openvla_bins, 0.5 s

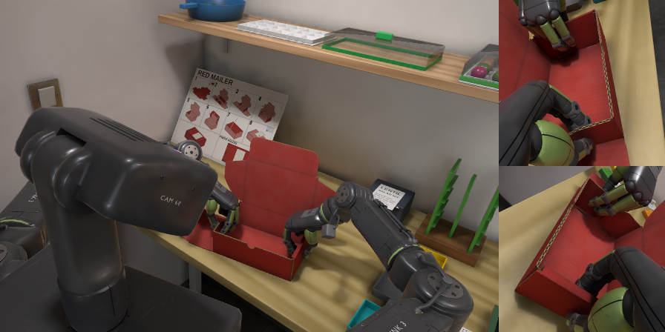R 121 214 1000, -4 85 53, -88 -28 39, 9, tips 14 28 125, 22 52 122, 6 53 123, -9 43 52, -22 42 51. L -76 170 1048, -10 94 34, -99 -13 8, 0, tips 13 -40 123, 23 -50 124, 7 -53 125, -11 -43 56, -22 -42 51. Base. Camera 715, 6 -86 -50

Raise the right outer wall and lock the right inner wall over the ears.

129 115 122 128 128 128 38 128 126 127 128 130 128 128 130 128 128 128 127 128 128 128 128 128 129 128 128 128 0 128 128 128 127 129 128 128 128 128 128 128 128 128 128 128 128 128 128
